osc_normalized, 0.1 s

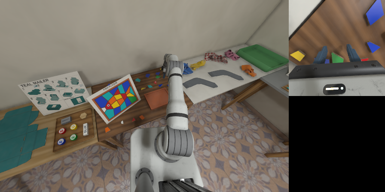R 784 -141 47, 0 0 -100, -96 28 1, 54. Base. Camera -5 144 820, 56 -4 -83, -8 -100 0

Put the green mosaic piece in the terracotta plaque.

[0.012, 0.020, -0.002, 0.000, 0.001, -0.011, 0.01, 0.000, 0.000, 0.000]
